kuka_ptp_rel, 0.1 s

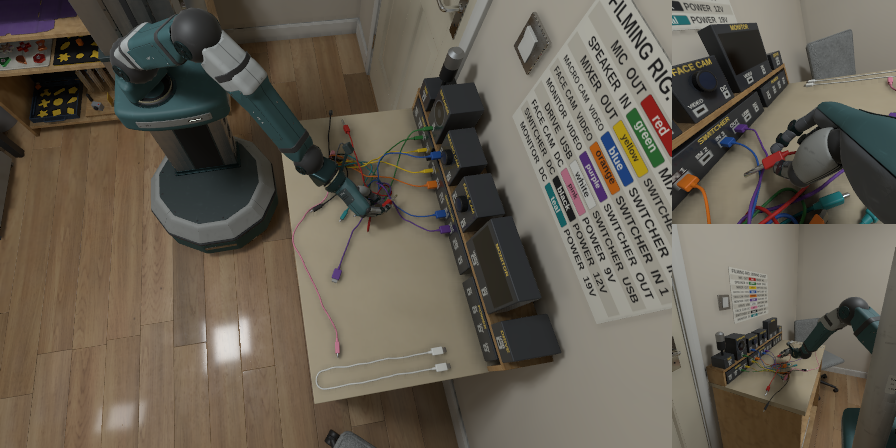R joints -50 47 95 -26 68, 505 583 57, -3 83 -55, 100 3 0, 0, tips 9 40 122, 24 58 125, 7 45 63. Torso joints 506. Base. Camera 911 340 996, -37 10 -92, 19 98 4

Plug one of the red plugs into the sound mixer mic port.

PTP_REL {A1 -0.31, A2 1.99, A3 -1.79, A4 -0.23, A5 -0.04}
